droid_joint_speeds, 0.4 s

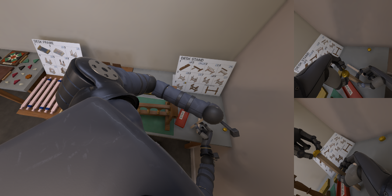R joints 7 -2 -8 45 127 -52 -52, 482 5 92, 10 99 0, 99 -10 0, 10, tips 16 28 124, 23 54 125, 7 52 125, -10 43 56, -22 42 51. L joints 40 18 -71 104 6 -90 75, 488 12 210, 2 0 -100, -100 -9 -2, 27, tips 15 -26 124, 24 -68 125, 6 -67 125, -10 -40 66, -22 -39 60. Torso joints 912. Base. Head 54 61. Camera 88 53 802, 28 39 -88, 81 -59 0

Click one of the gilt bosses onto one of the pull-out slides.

[0.00, 0.00, 0.00, 0.00, 0.00, 0.00, 0.00, 1.00, 0.000, 0.000, 0.000, 0.000, 0.000, 0.000, 0.000, 0.000, 0.000, 0.000, 0.000, 0.000, 0.000, 0.000, 0.000, 0.02, 0.00, 0.02, 0.04, 0.02, -0.05, -0.02, 0.84, -0.001, -0.006, 0.000, 0.000, 0.005, 0.000, 0.000, 0.010, 0.000, 0.000, 0.000, 0.000, 0.000, 0.000, 0.000, 0.000, 0.000, 0.000, 0.000, 0.00, 0.00]
